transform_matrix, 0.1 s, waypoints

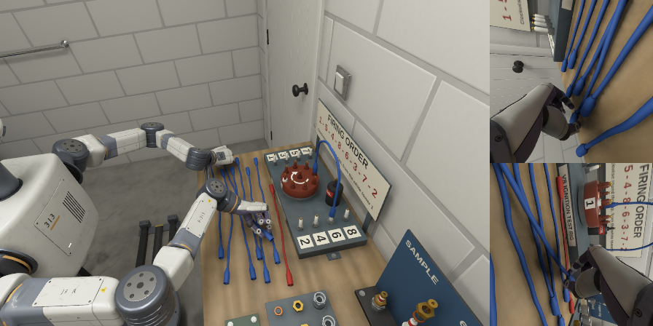R 670 -18 859, 29 -56 -78, 89 45 0, 2, tips 16 35 124, 16 59 126, 7 45 63, -10 43 56, -22 42 51. L 551 373 837, -12 66 -74, -98 -18 0, 15, tips 15 -26 124, 15 -68 125, 6 -44 74, -10 -40 66, -21 -40 59. Base. Camera 630 -478 1580, 1 74 -67, 99 -10 -10
right matrix: -0.353 0.891 0.285 0.670 0.695 0.454 -0.557 -0.018 -0.626 0.002 -0.780 0.859; gripper: 0.002; thumb: 0.016 0.035 0.124; index: 0.016 0.059 0.126; middle: 0.007 0.045 0.063; ring: -0.010 0.043 0.056; little: -0.022 0.042 0.051
left matrix: 0.133 -0.983 -0.123 0.551 -0.725 -0.181 0.664 0.373 -0.675 0.001 -0.738 0.837; gripper: 0.015; thumb: 0.015 -0.026 0.124; index: 0.015 -0.068 0.125; middle: 0.006 -0.044 0.074; ring: -0.010 -0.040 0.066; little: -0.021 -0.040 0.059
base: 0.000 0.000 0.000

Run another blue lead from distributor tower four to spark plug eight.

right matrix: -0.353 0.891 0.285 0.671 0.695 0.454 -0.557 -0.018 -0.626 0.002 -0.780 0.859; gripper: 0.000; thumb: 0.020 0.065 0.110; index: 0.021 0.030 0.111; ring: -0.011 0.043 0.056; little: -0.021 0.040 0.052
left matrix: 0.134 -0.983 -0.122 0.550 -0.724 -0.181 0.666 0.374 -0.677 -0.001 -0.736 0.834; gripper: 0.014; middle: 0.006 -0.043 0.074
